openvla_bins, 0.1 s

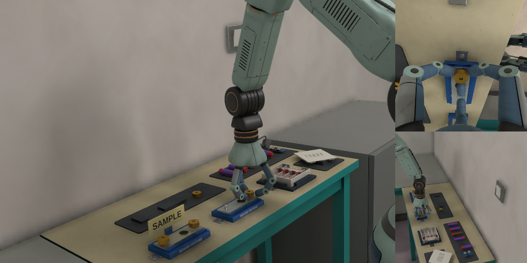R 132 165 1178, 7 97 25, 34 21 -92, 28, tips 0 -22 132, 19 11 132, -19 12 132. Base. Camera 485, -8 -97 -25

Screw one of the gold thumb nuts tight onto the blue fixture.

128 128 128 128 130 128 48 128 130 128 126 127 128 130 127 128 128 128 128
